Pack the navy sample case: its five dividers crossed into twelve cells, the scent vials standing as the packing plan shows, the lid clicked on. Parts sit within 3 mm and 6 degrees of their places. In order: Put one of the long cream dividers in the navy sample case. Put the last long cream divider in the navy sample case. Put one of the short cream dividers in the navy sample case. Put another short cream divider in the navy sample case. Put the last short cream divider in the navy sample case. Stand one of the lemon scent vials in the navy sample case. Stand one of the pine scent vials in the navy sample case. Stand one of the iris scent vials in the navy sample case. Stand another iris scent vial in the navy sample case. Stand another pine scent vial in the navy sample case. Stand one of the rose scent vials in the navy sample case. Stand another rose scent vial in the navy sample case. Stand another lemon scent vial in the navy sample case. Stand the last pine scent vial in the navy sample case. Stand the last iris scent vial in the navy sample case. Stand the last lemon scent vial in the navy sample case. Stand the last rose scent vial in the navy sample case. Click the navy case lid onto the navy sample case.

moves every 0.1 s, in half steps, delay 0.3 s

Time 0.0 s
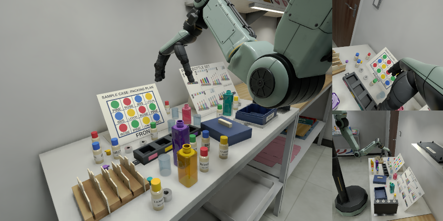C519 R505525412500600500415500552116t519487648i527625649m505626650r484626645e554518334

hold
B501500498
B502500491
B504500482
B507500473
R501500503 B510500465
B511500458
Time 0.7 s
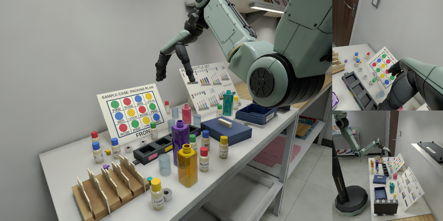C519 R508525415500600500417500555116t519487648i527625649m505626650r484626645e554518335

B513499451
R503500499 B514499446
B515499442
B516499439
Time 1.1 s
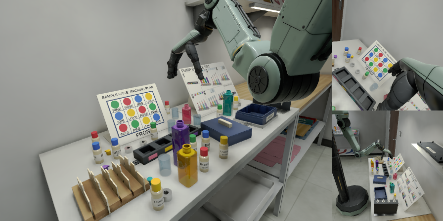C519 R523525428500600500425500566116t519487648i527625649m505626650r484626645e557518341

B517499437
B517499436
B517499436
R502500500 B517499437
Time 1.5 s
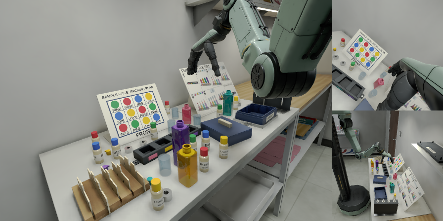C519 R542525439500600500437500578116t519487648i527625649m505626650r484626645e562518349

B516499440
R500500500 B515499444
B514499449
B512499455
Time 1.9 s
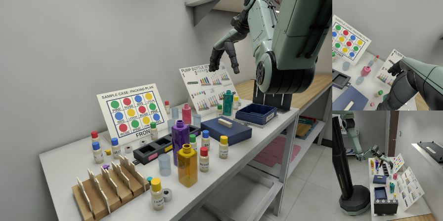C519 R567525448500600500453500588116t519487648i527625649m505626650r484626645e569518356

B510499462
B508500470
R498500499 B506500479
B503500487
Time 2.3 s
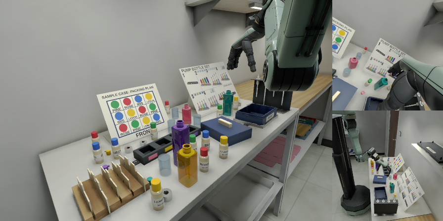C519 R586525452500600500466500594116t519487648i527625649m505626650r484626645e575518360

R496498501
hold
hold
hold
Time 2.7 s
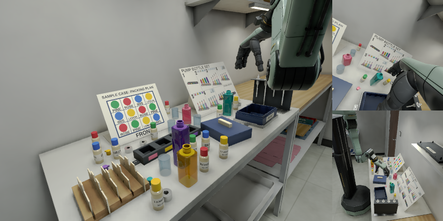C519 R591525453500600500470500595116t519487648i527625649m505626650r484626645e577518361

hold
Rm500498500
Ri497500500m500477498r500488501
Ri495500500m501448482r500451492
Ri493500499m502437455r501431465
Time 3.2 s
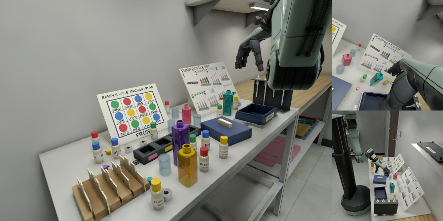C519 R591525453500600500470500595116t519487648i527625649m505625650r484626645e577518362

Rm502456451r503443438
Rm502482466r502474447
Rm501496487
Rm500498492r501500492
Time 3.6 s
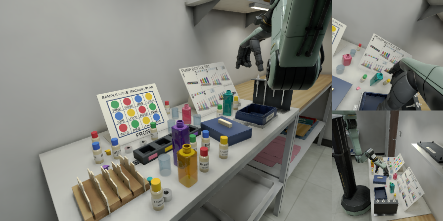C519 R591525453500600500470500595083t519487647i520622650m507557608r485553608e576518361

Ri500501500m500500494
R488502493500496500500t500503501i500497500m500500496
R470504482500490500500t500507501i500493500
R446508466500482500500t500510501i500491500
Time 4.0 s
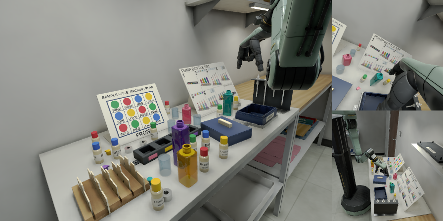C519 R591525453500600500470500595081t520487647i520621650m508552592r487548581e576518361

R424512454501474502500t500510500i500491500
R411514447501468502500t500510500i500490500
R406514444501466502500t500510500i500490500
R406516444499468502500t500511500i500490500
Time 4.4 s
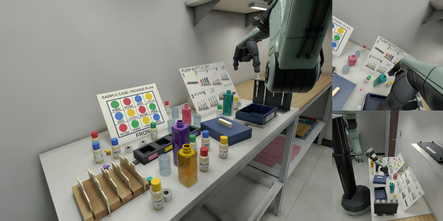C519 R580527446500600500458499591065t520498649i520611650m508553590r487548580e572520356

R407516446499468502500t500511500i500490500
R409516446499468502500t500511500i500489500
R408516444499466502500t500510500i500489500
R406516444499466502500t500510500i500489500
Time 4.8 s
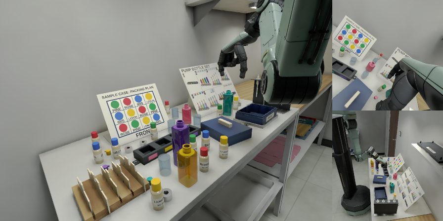C519 R560530434499600501437499578045t520511649i520597650m508553590r487548580e565523346

R406514444499468502500t500510500i501489500
R407514446499468502500t500510500i501489500
R409516446499468504500t500510500i501489500
R409516446499468504500t500510500i500495500
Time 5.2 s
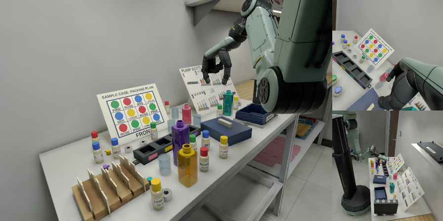C519 R542533423499600500421499562028t520522649i520585650m508553589r487548580e561525337

R406516444499468502500t500511500i500496500
R406516444499468502500t501509497i502489497m500500499r500500498
R408516444499468502500t500499500i500498500m500500501r499500500
R410516443499468504500t499500500m500500501
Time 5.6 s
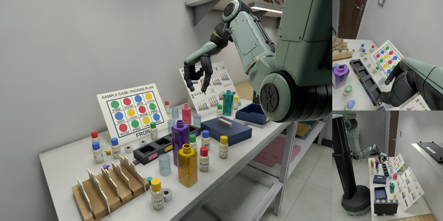C519 R519537409499600499408499538008t520536649i521574650m508553589r487548580e559526331

R410518441499468504500t500504499i500497499m500500499r500501500
R411520439499468504500t502519494i503482493m500500496r500500497
R413520438499470504500t500501501i500502501m500499500r501500500
R414522436499470504500t500501500i500500501m500499500r500499500
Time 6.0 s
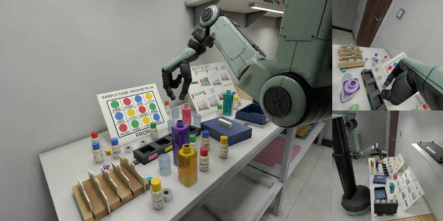C519 R499541396498600499401499514002t520540648i522570650m508553590r486549580e559526328

R416522435499470504500t499494502i498509502m500500502r500500502
R418524435499470504500
R417524433499472504500i499506501
R417526433500472506500
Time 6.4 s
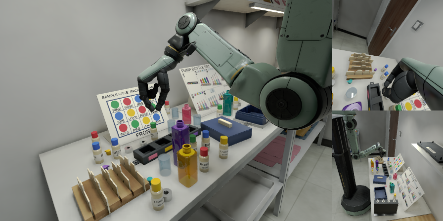C519 R480546382498600498400498491000t520545647i522566649m508552589r487548579e557526328

R417528433498472507500
R417530433497472505500
R420534434499472504500
R425542439499474504500
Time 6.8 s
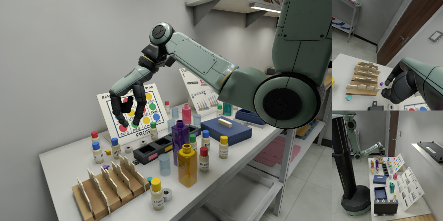C519 R462552367496600498405496470003t519541648i521572650m508552590r486549580e553525331

R433550445499478504500
R451554462499486504500
R475552480499494504500
R492536494499498502500
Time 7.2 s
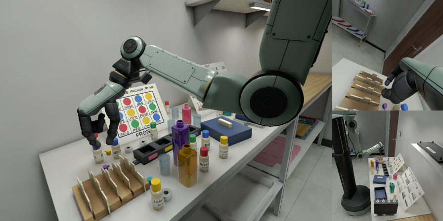C519 R448559355496600497412495453003t519541648i521572650m508552590r486549580e545524333

hold
hold
R498500501
hold
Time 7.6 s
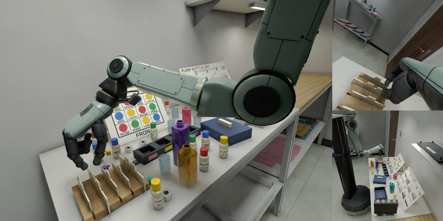C519 R443569351495600496414494449003t519541648i521572650m508552590r486549580e544524333

R499508498
R502520491
R501530489
R500534494502500499500
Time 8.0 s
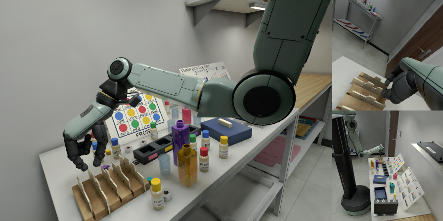C519 R442569350495600496414493449003t519541648i521572650m508552590r486549580e545524333

R500524500
R500510500
hold
hold
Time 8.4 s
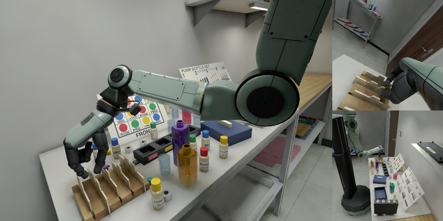C519 R443576349495600497414494449003t519541648i521572650m508552590r486549580e545524332

hold
Rt500503500i500497500
Rt500505500i500496500
Ri500496500
Rt500504500i500496500
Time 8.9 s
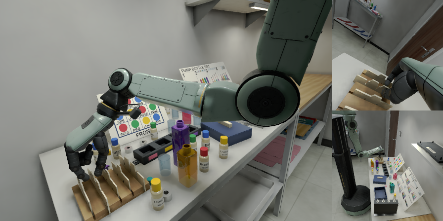C519 R442576349495600497414494449003t519541648i521572650m508552590r486549580e545524332

Rt500504500i501496500
Rt500504500i501495500
R500488500t500501500i500498500
R500468500t501504498i501495498m500500499r500500498
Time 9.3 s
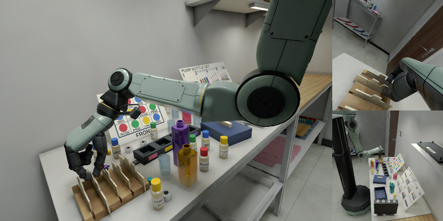C519 R442576349495600497414494449000t519546649i522567650m508552590r486549580e546524332

R500452500t501508497i501492497m500500496r500500496
R502444499t501510496i501491496
R507436508500504500500t501510497i501491497m500500496r500500496
R515428523498510501500m500500496r500500497
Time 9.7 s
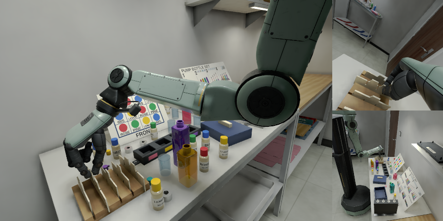C519 R442571349495600497414494449000t520547649i522565650m508552589r486549579e545524332

R533434542498516501500m500500496r500500497
R552450562500522500500m500500496r500501497
R563466573500524500500
R567480578500524500500m500500496r500501497
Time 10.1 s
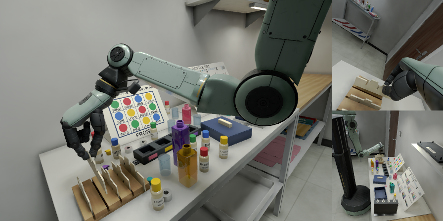C519 R446555354493600497411493455000t519548648i522565650m508553582r487549573e546525333

R568490580502526499500
R568496580501526498500m500501497r500501497
R570498580501524498500
R571498579502524499500
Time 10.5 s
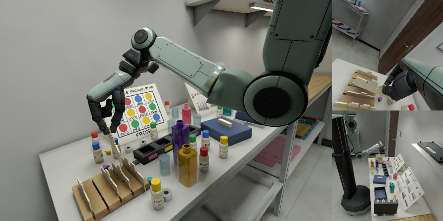C519 R459549369492600498405491470000t519548648i522565650m508553578r486550570e553525331

R572498581502524499500m500501499r500501499
R571500579501524498500
R573502576501524498500
R575502576503524497500
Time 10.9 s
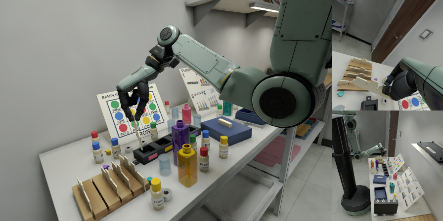C519 R474548386491600500401491489000t519548648i522565650m508554577r486551568e556526330

R578502573503524497500
R581500568502524499500
R586500564502524499500
R589502561501522498500
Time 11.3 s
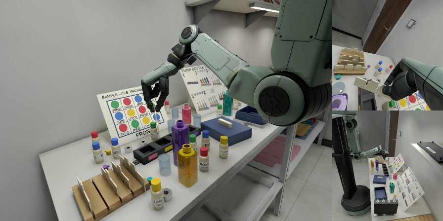C519 R490548403492600502401491507000t519548648i522565650m508555576r486552567e557526332

R590502557501522496500
R591500554501522498500
R593502552501520498500
R594502549501520498500
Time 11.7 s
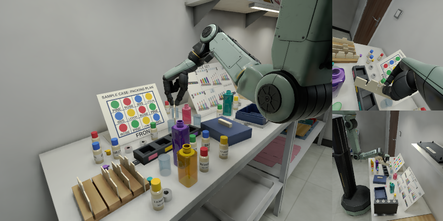C519 R512548418492600504404491526000t519548648i522565650m508555576r486552567e559525334

R595500547501520498500
R597502546501520496500
R595502547501522496500
R596500549501522498500
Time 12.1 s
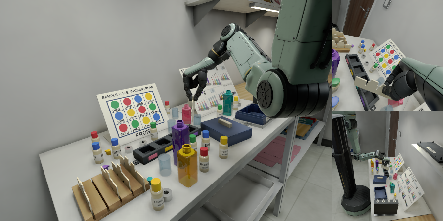C519 R532548429493600506409491541000t519548648i522565650m508555576r486552567e561525338

R596502549499520498500
R596502549499520498500
R597502546501520498500
R597502546501520498500
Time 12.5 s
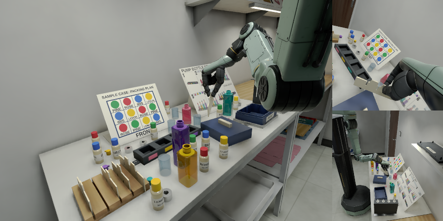C519 R553548440494600507416492554000t519548648i522565650m508555576r486552567e565524345

R595502545501522498500
R595502547501522498500
R595504547501520498500
R595506547501520498500
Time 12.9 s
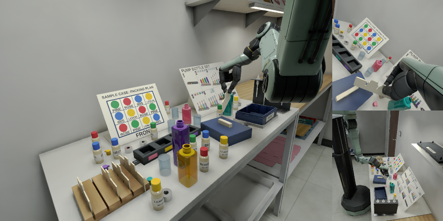C519 R572548449495600508425492565000t519548648i522565650m508555576r486552567e572521354

R595510547501520498500
R593516545499520498500
R580526539499518498500
R561534530501514498500
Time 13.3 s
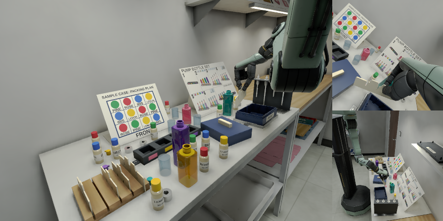C519 R596550460497600508437492577000t519548648i522565650m508555576r486552567e580517362

R537542518501508498500
R514546506501504498500
R502534499
R498516499501500498500
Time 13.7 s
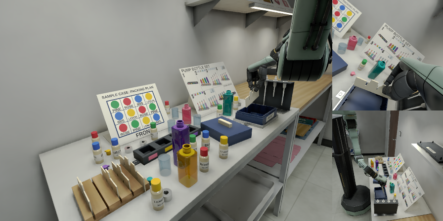C519 R610557467498600508445492583000t519548648i522565650m508555576r486552567e587513367

hold
hold
hold
R500500500499502504500
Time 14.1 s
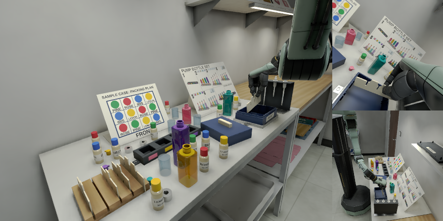C519 R610562467499600508445493583000t519548648i522565650m508555576r486552567e586513367

R502500501498502507500
R504500501498502509500
R506500500499502511500
R504500501498502509500
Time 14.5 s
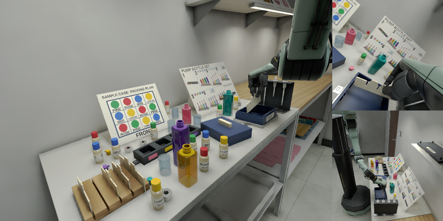C519 R610562467497600508446492584000t519548648i522565650m508555576r486552567e587513367

R502504501498502507500
R500506500499502504500
R500508500501504502500
R500508500
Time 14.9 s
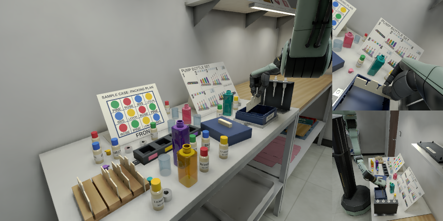C519 R611562467491599507448490585000t519548648i522565650m508555576r486552567e589511369

R498506501
R498504501
R498504499
R494504495
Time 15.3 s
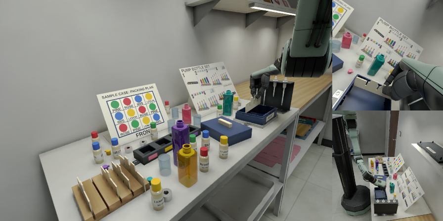C519 R611564467490599507450489586000t519548648i522565650m508555576r486552567e589512368

R494502493
R497502497
R501504502499498502500
R501506504497496505500t503509497
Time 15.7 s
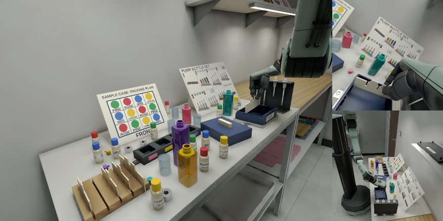C519 R610565467490599507450489586000t519548648i522565650m508555576r486552567e588512367

R501506504495496506500
R501508504495498504500
R503508503497500503500
R502508501
